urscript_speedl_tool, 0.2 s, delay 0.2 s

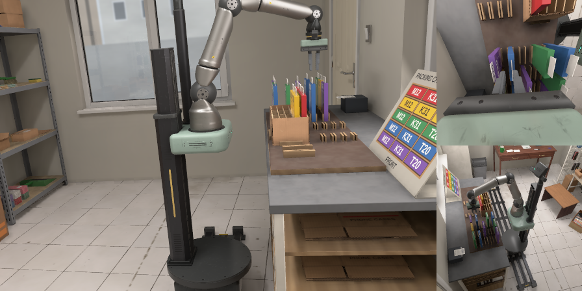R 415 134 1744, 0 100 0, -99 0 10, 16. Base. Camera 1251, -2 25 97, 100 7 0

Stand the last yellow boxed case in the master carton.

speedl(in_tool([-0.185, -0.079, 0.025, 0.00, 0.00, 0.00]), a=5)
rq_move(218)
set_base([0.000, 0.000, 0.00])
